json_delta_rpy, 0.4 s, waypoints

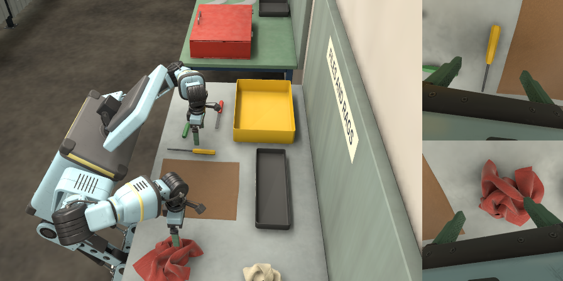R 435 -314 128, 0 0 -100, 0 -100 0, 110. L 445 202 117, 1 -2 -100, -6 -100 2, 110. Base. Camera 650 -1172 1276, -8 75 -65, 100 9 -3

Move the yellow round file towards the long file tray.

{"right": {"position": {"x": 0.0, "y": 0.0, "z": -0.1}}, "left": {"position": {"x": -5.6, "y": 3.6, "z": -0.2}, "rotation": {"roll": 1.0, "pitch": 1.2, "yaw": 0.8}}, "base": {"forward": 0.1, "left": -0.3, "turn_left": 0.0}}
